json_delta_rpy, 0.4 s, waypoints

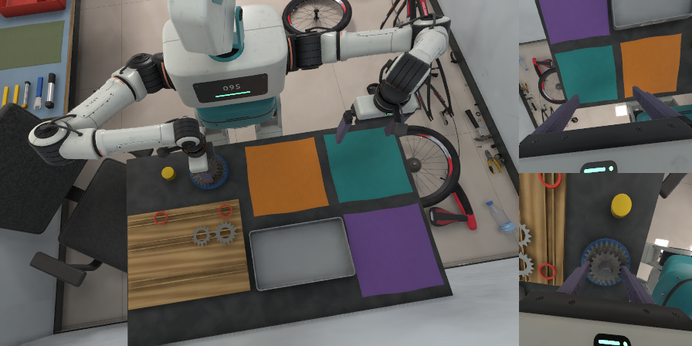R 292 -123 46, 0 0 -100, -100 -1 0, 75. L 329 339 218, 0 0 -100, 0 -100 0, 128. Base. Camera 635 23 939, -32 2 -95, 15 99 -3

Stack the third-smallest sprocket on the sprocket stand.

{"right": {"position": {"x": -0.2, "y": 0.1, "z": -6.6}, "grip": 0.69}, "base": {"forward": -0.1, "left": 0.0, "turn_left": 0.0}}
